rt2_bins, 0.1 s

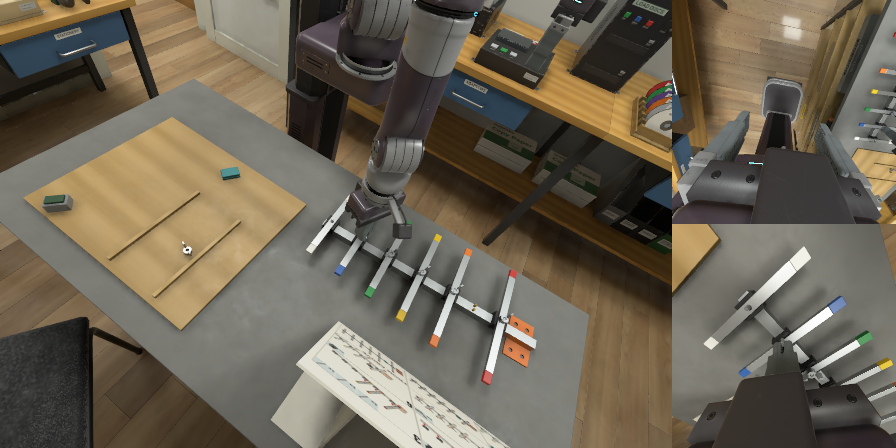R 244 -422 61, 1 0 -100, 44 90 0, 2. L 350 25 321, 0 0 -100, 0 -100 0, 94. Base. Camera 323 -799 593, -20 54 -81, 82 55 16

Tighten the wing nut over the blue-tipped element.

0 128 128 128 128 128 124 163 128 128 128 128 128 128 0 128 128 128
